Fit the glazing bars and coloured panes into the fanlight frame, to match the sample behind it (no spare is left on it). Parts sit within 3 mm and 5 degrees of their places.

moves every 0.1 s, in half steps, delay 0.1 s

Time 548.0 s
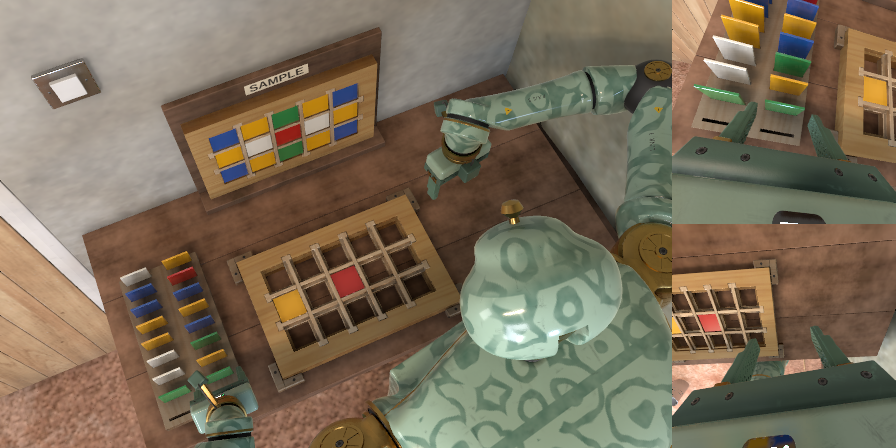C566 R552795400500600500585500553072e623727403 L438835315475577559592500539072e430741238

L499506506
hold
hold
L500498500
hold
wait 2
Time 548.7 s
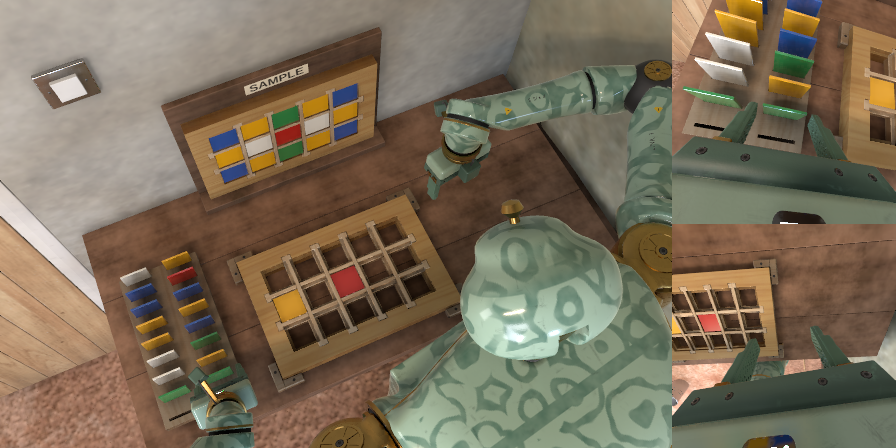C566 R552795400500600500585500553072e623727403 L437836316475577559592500539072e430742239

L498500500
L496500499502500500473
hold
L500498500500500500500
hold
hold
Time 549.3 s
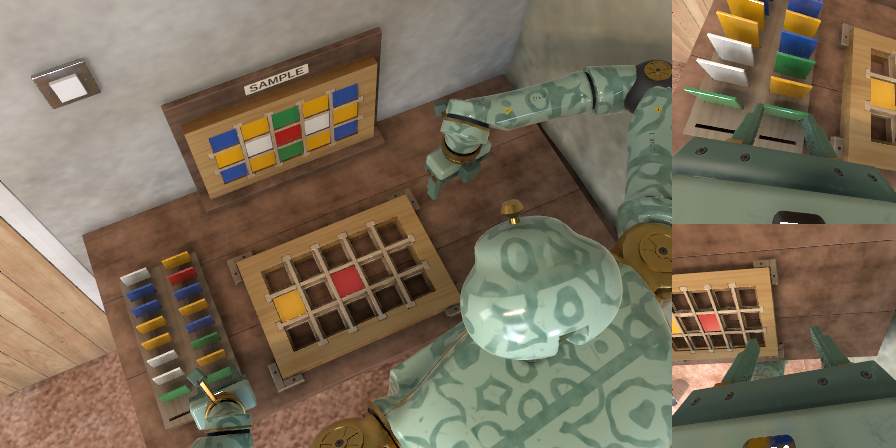C566 R552795400500600500585500553072e623727403 L437836316475577559592500539055e430742239

hold
L500490498
L500478498
L502452500
L507430504499496496500
L522422513495484485500
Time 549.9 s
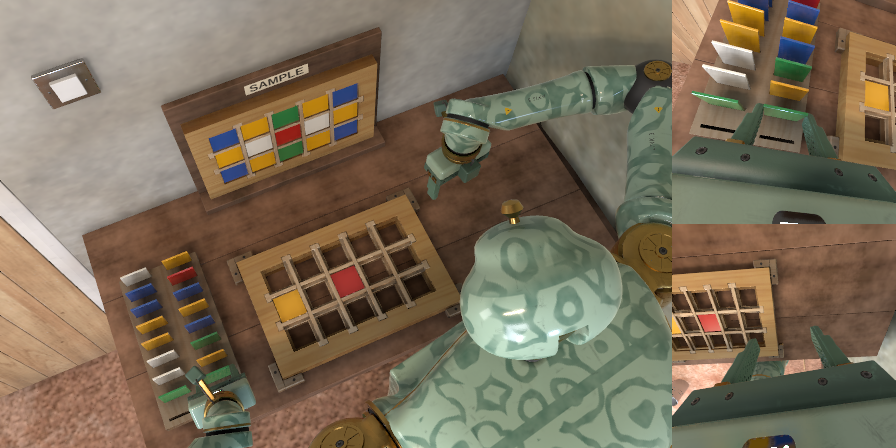C566 R552795400500600500585500553072e623727403 L437829317475577559592500540055e430737235

L542426523489474473500
L567440534484462460500
L584456539479454451500
L591470543478450447500e478510591
L595480544479450445500
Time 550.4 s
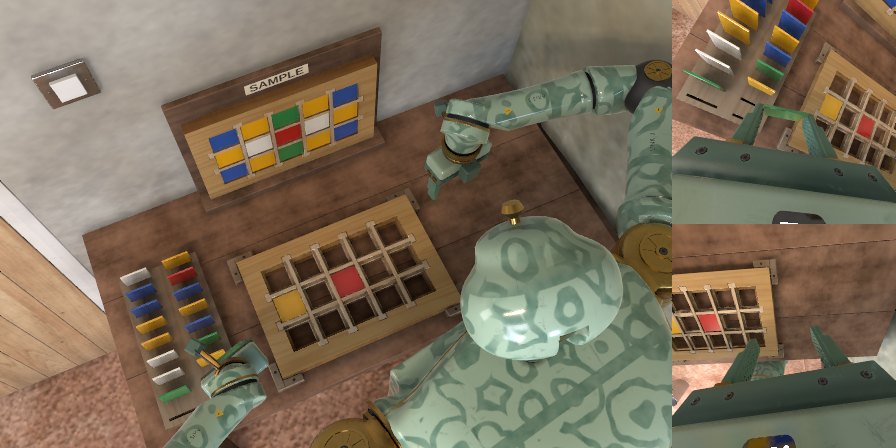C566 R552795400500600500585500553072e623727403 L452814324486590542572481567055e427736246

L595492544477448444500
L595502544477448444500
L595512546479450445500
L597522546479450445500
L597532546479448445500
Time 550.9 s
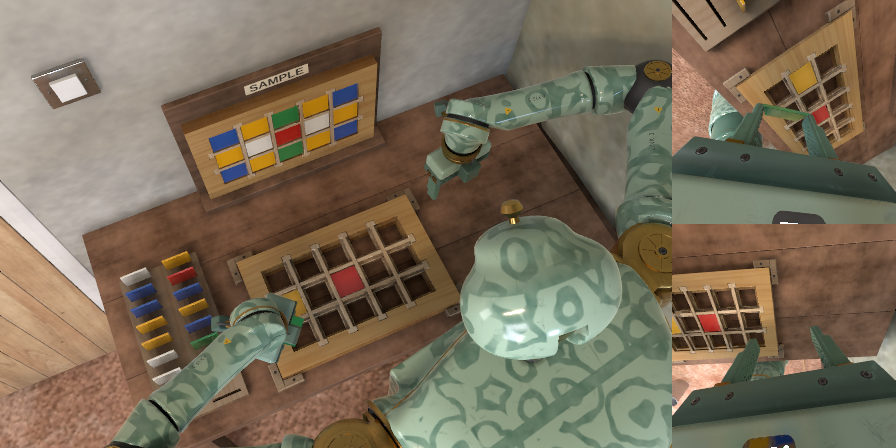C566 R552795400500600500585500553072e623727403 L476814335517596523522474594055e426742269

L597542546479448445500
L593554547480450447500
L585562546482452449500
L566564536486462460500
L546560524489472471500e531548518
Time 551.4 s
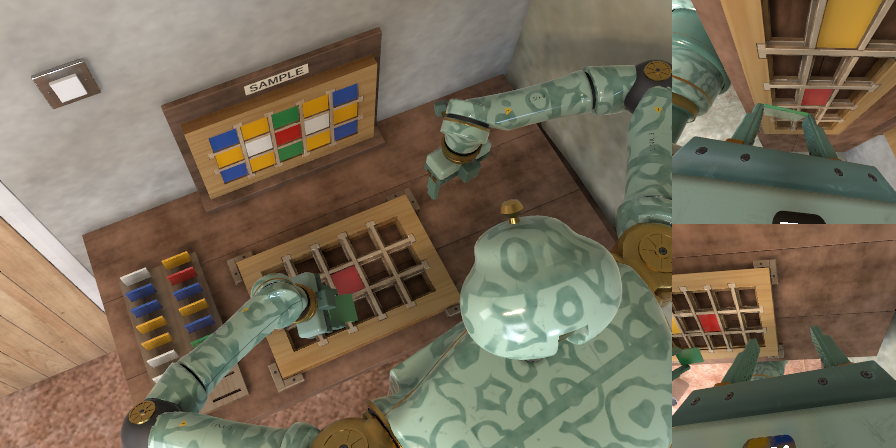C566 R552795400500600500585500553072e623727403 L499827347550584520471495595055e434758282

L524548511
L507532504499494496500
L500516500
hold
hold
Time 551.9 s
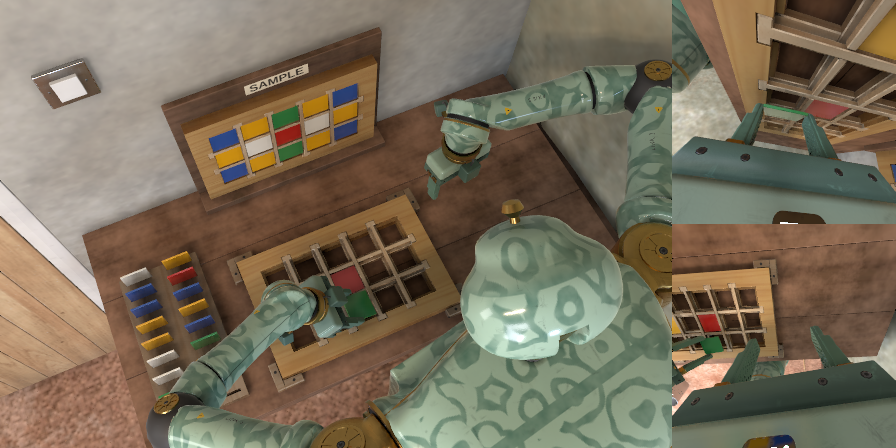C566 R552795400500600500585500553072e623727403 L504836350556580522462502592055e437762283

L500500498
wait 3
L500504500
L502508500502500500500
L504510501
L504512499
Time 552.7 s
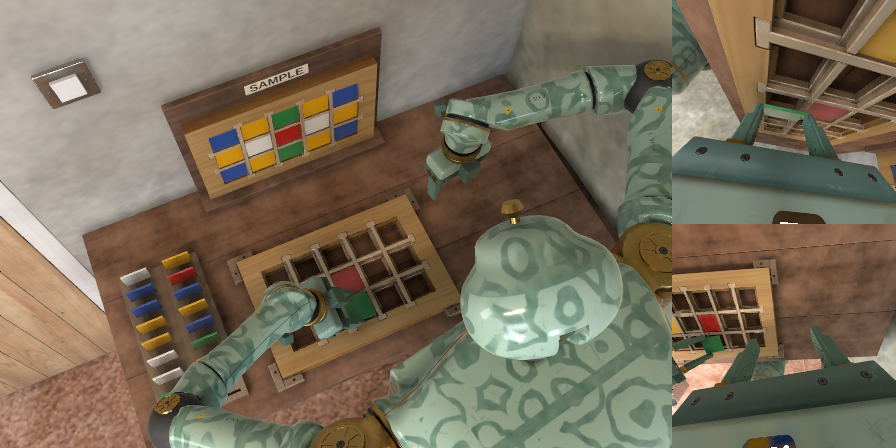C566 R552795400500600500585500553072e623727403 L504837350555580523462500592055e438763283

L504514499
L504514501
L504508501
L504504501
L502502500
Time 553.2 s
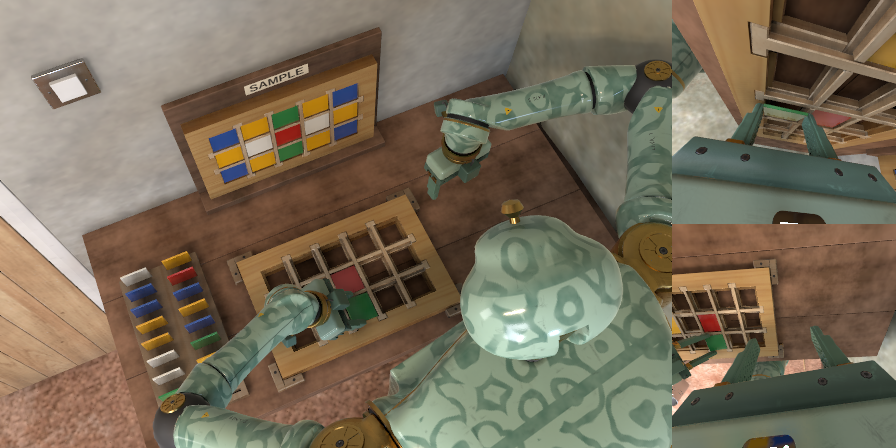C566 R552795400500600500585500553072e623727403 L505840350555580523462500592055e439765284

L500502500500500500510
L500502500500500500509
hold
hold
hold
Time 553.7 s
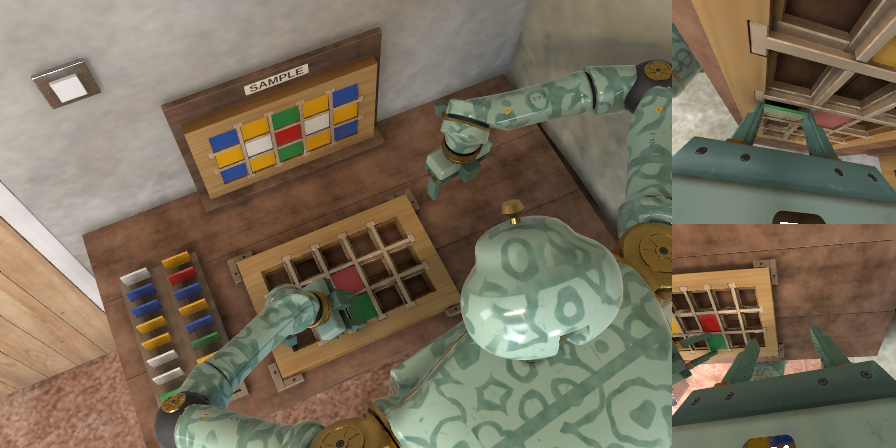C566 R552795400500600500585500553072e623727403 L505840350556580522462501592056e439765284

hold
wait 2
L500490498
L498474498502502502500
L484452491504508509500
L466440479507514516508
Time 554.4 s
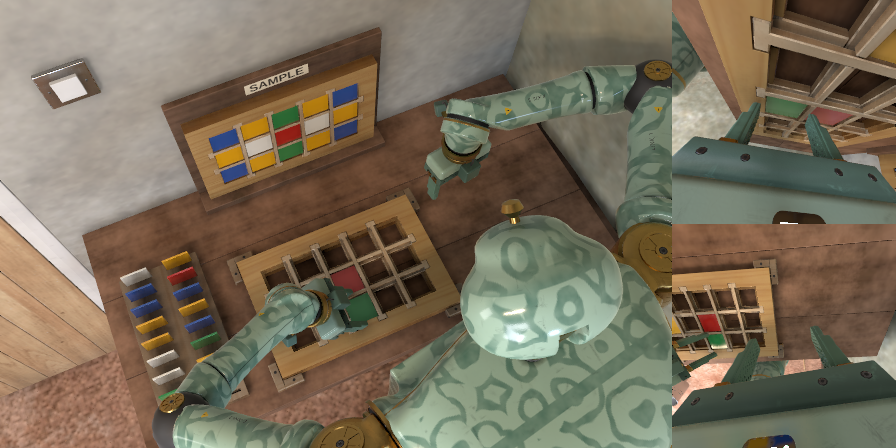C566 R552795400500600500585500553072e623727403 L505837350555581522463499593064e437762283

L438436463511526527500
L415440448515536538500
L398444441517544546500
L390452437519548549500
L386462436520550551500
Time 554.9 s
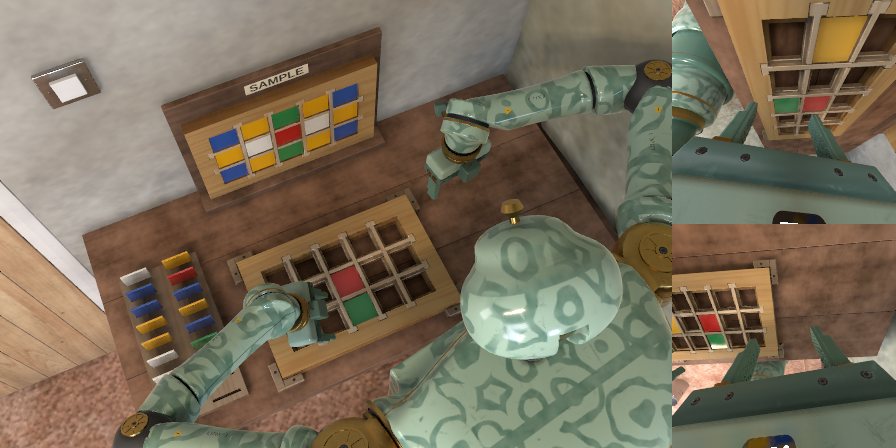C566 R552795400500600500585500553072e623727403 L485821338535591521493480598072e427745269

L383470434520550553500
L381480433520550555500
L379488433520550555500
L379500433520550555500
L380508435520550553500
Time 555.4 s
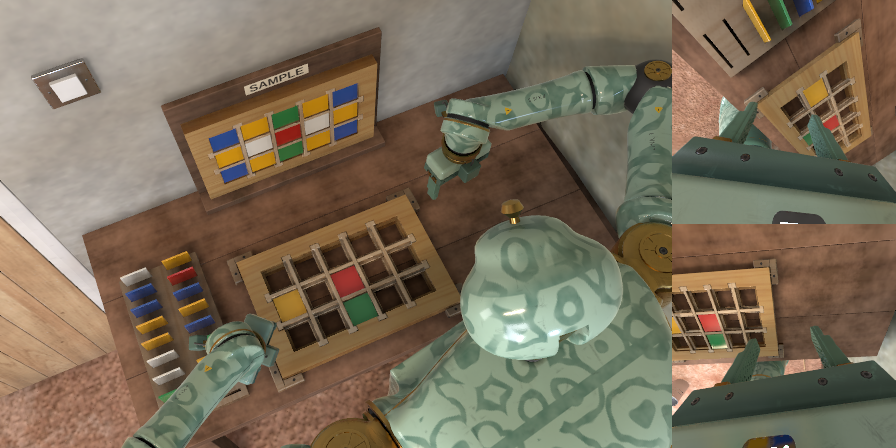C566 R552795400500600500585500553072e623727403 L455815322501595531547472584072e428735241

L384518438520550553500
L388526441520548553500
L398536447519544549500
L409542453518540542500
L431550470512530531500
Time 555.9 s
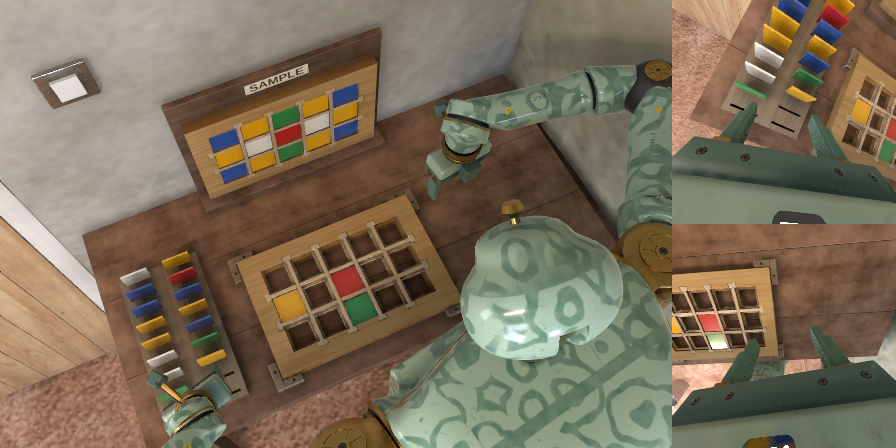C566 R553795400500600500585500553072e623727403 L427822307478583551585491551072e434729225

L454556487508520520500
L474554507504510511500
L486544518
L492530519
L495518513500500500500e491512523
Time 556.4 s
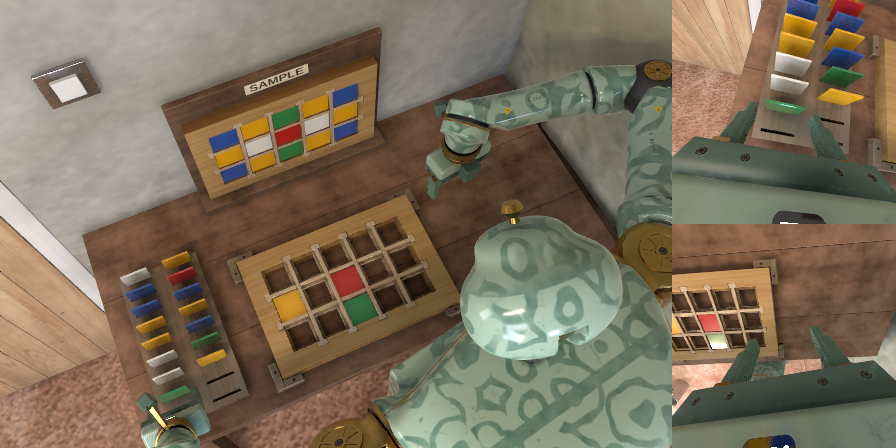C566 R552795400500600500585500553072e623727403 L417834306475577559592500539072e431736231

L496508507
hold
hold
hold
hold
L500500498500500500473
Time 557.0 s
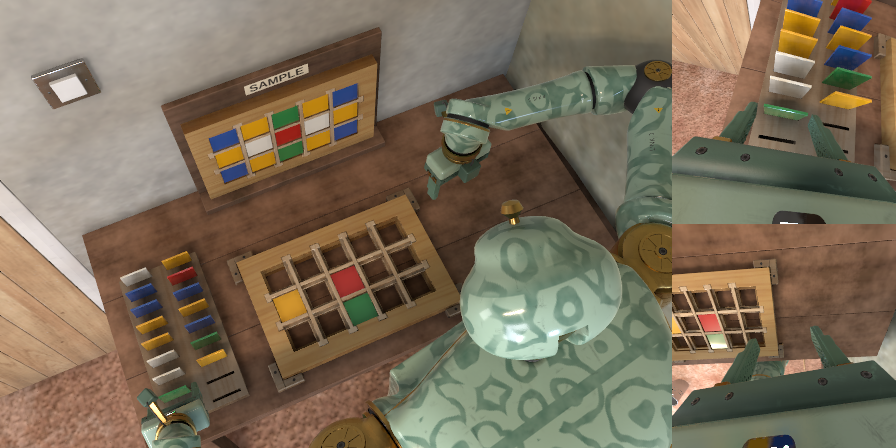C566 R552795400500600500585500553072e623727403 L416836308475577559592500539072e431736233

hold
hold
hold
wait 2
L502490500
L502476500
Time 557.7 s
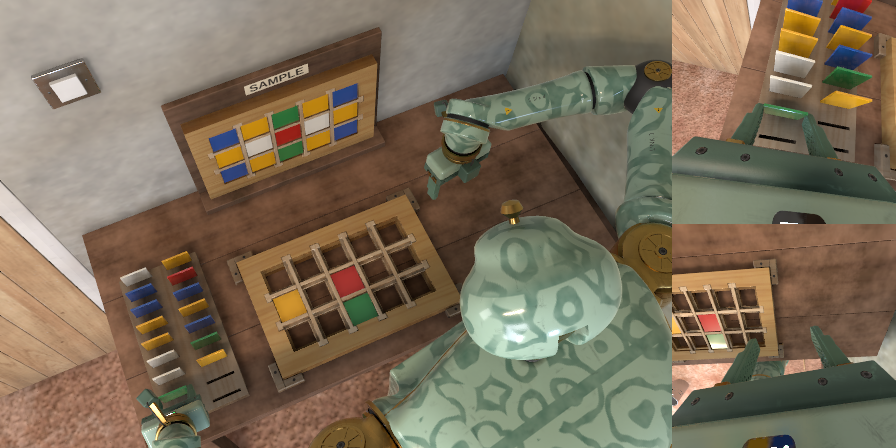C566 R552795400500600500585500553072e623727403 L416836308475577559592500539055e431736232

L502452502
L503432507498496498500
L516426522496488489500
L534432535494482480500
L556444554489472471500
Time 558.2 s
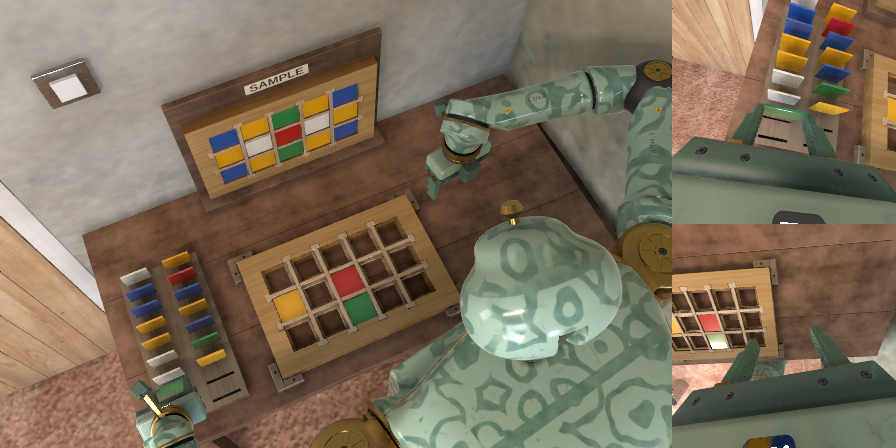C566 R552795399500600500585500553072e623727403 L418824309475579557590498543055e432730227

L575456572484462460500
L589468583481456453500
L595476586480454449500
L597484587480454449500e473510625
L598492589480454449500
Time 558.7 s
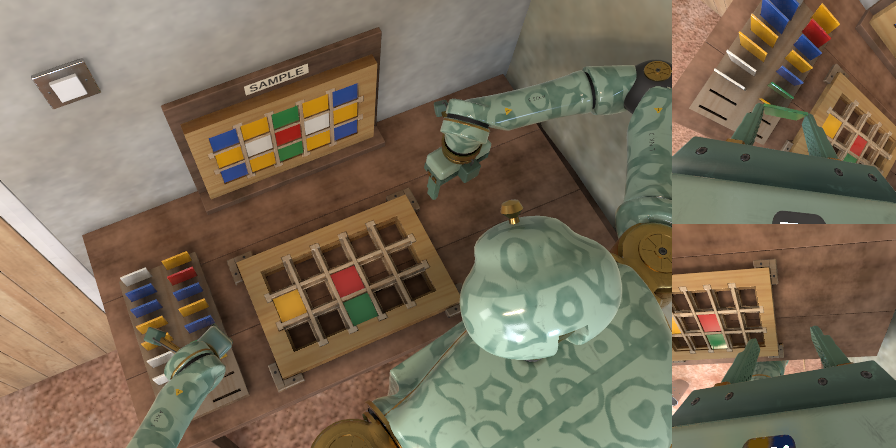C566 R552795400500600500585500553072e623727403 L439813330492593536562476574055e425733250

L598500589479454451500
L598510589480454449500
L598518589482454449500
L596524589481454451500
L593534586481454453500
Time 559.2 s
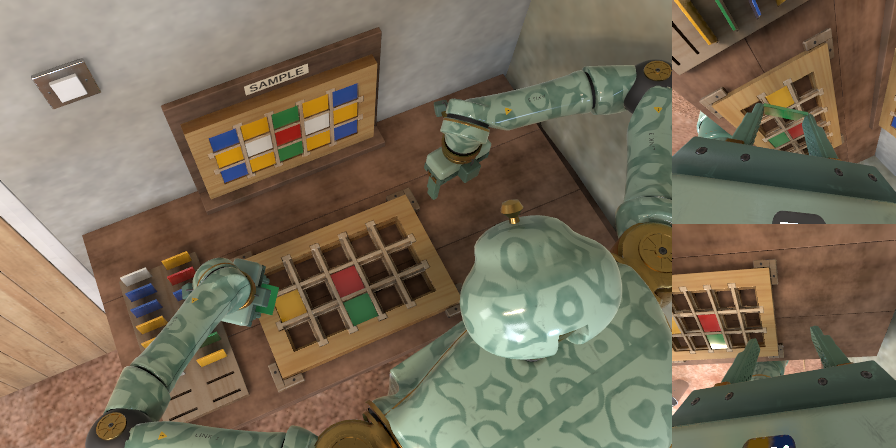C566 R552795400500600500585500553072e623727403 L464815353522595521515475596055e428739282

L591542586483454454500
L587550583485456454500
L582554580484458456500
L566556566487466465500
L545556548493474476500
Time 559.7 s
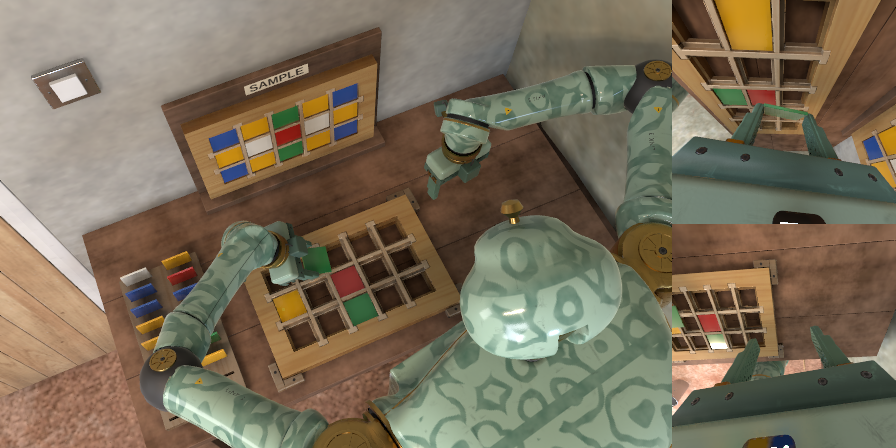C566 R552795400500600500585500553072e623727403 L486827375551584519471496596055e442754302

L523548525496484487500
L507538507
L498520500
hold
hold
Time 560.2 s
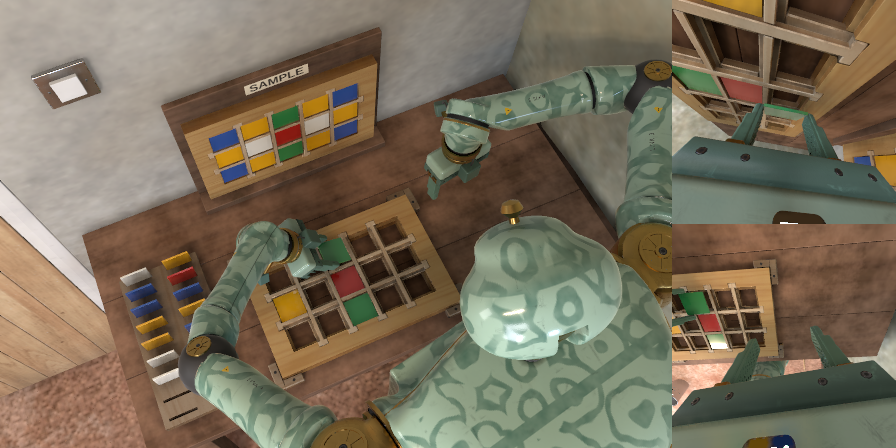C566 R552795400500600500585500553072e623727403 L491836380556580522462501593055e448761305

L498502498
hold
hold
hold
L500502500500500498500
L500506502
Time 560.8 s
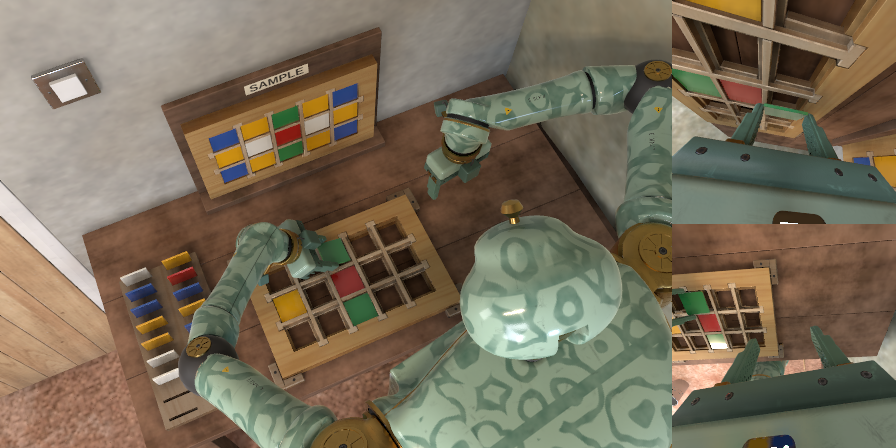C566 R552795400500600500585500553072e623727403 L491836380556580522462501593055e448761305

L502512502503498496500
L504514503
L504514501
L504512501
L504510501
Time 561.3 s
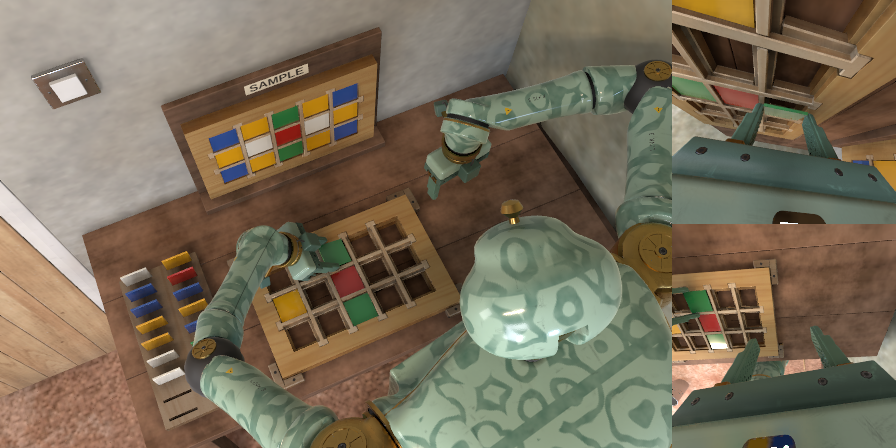C566 R552795400500600500585500553072e623727403 L492840381557579524461500592055e450764305

hold
L502502498
L502502498500500500510
L500502498500500500509
hold
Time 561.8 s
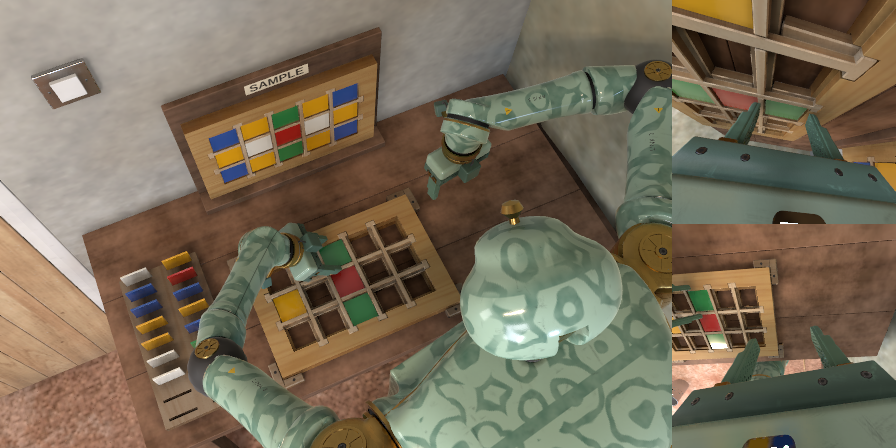C566 R552795400500600500585500553072e623727403 L492840381557579524461500592064e450764305

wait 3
L500490500
L496474497500502502500e484476501
L485448485504510509500
L470432465508520520508
L449426441515534536500
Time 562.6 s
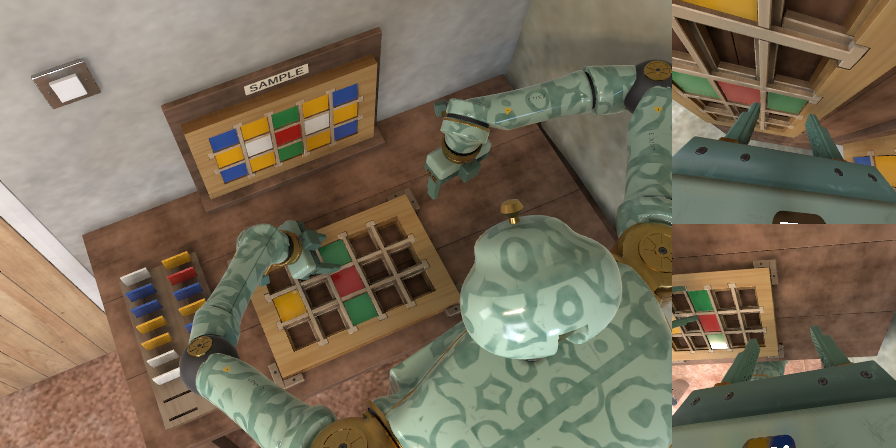C566 R552795400500600500585500553072e623727403 L490833379554581523465497594064e443756302

L432430421519546549500
L420440410521552555500
L417450408523554558500
L414464409523556558500
L414474409523556560500
